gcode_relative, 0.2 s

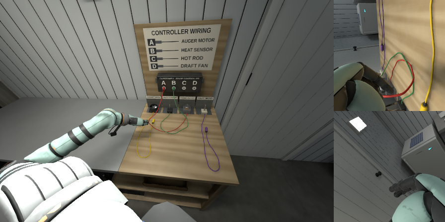R 422 -335 465, 82 56 -12, 52 -82 -25, 81, tips 13 -10 103, 18 89 104, 3 90 105. L 376 439 97, 65 30 -70, -42 91 0, 19, tips 13 -17 105, 13 -61 105, 5 -36 62. Base. Head 36 37. Camera 107 51 559, 60 47 -65, 58 -81 -5

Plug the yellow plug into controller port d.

T2 G91 G1 X1.7 Y0.5 Z-4.2 A0.0 B0.0 C0.0 S19.5
